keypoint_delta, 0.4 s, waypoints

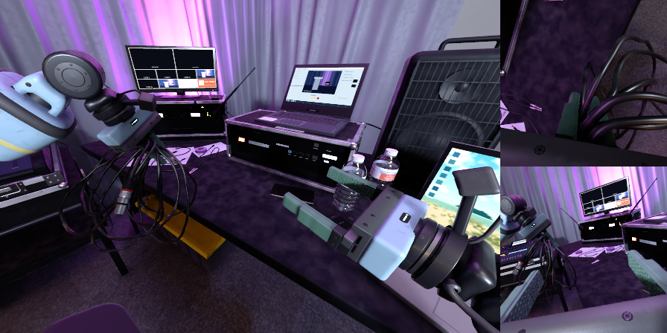R 103 161 230, -64 -7 77, 77 0 64, 110. L -216 191 402, 35 88 31, -35 43 -83, 13. Head 34 28. Camera 396, 0 48 88, 100 0 0

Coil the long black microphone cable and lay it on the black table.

R500500500 L522548537504497506496508485 E499500
